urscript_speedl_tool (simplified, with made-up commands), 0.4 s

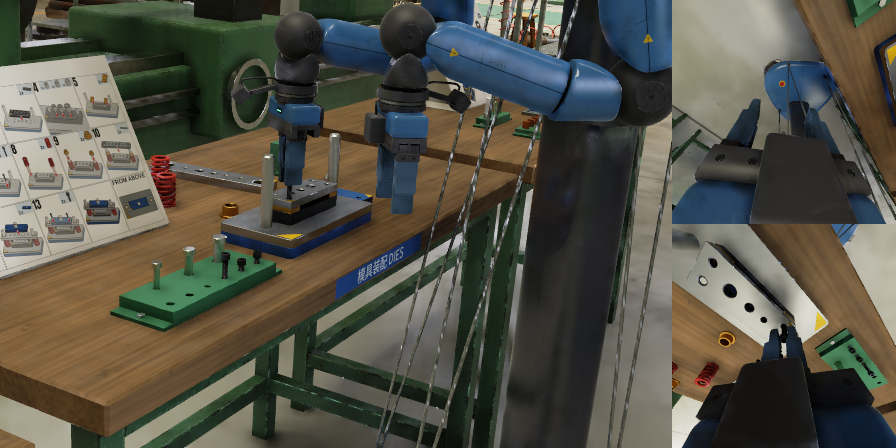R -45 419 1553, 0 100 0, 45 0 -89, 12. L 105 375 1317, 0 100 0, -23 0 97, 65. Base. Camera 529, 2 30 95, 100 -7 0

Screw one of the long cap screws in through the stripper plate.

right: speedl(in_tool([0.000, 0.000, 0.057, 0.00, 0.00, 0.00]), a=5)
right: rq_move(255)
left: speedl(in_tool([0.000, 0.000, 0.000, 0.00, 0.00, 0.00]), a=5)
left: rq_move(79)
set_base([0.000, 0.000, 0.000])
